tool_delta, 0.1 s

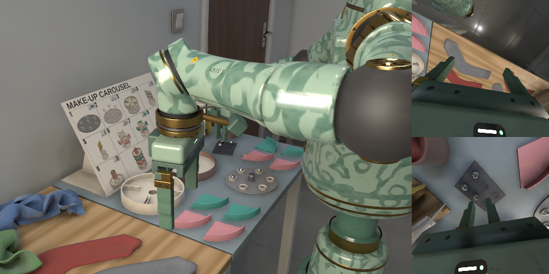R 75 609 1418, 2 100 -1, 70 -2 -71, 25. L -30 357 573, 1 100 1, -27 1 -96, 110. Base. Camera 1440, 1 40 92, 100 -3 0

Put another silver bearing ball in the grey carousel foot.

R505492500501500500500 L500500500 B500500500
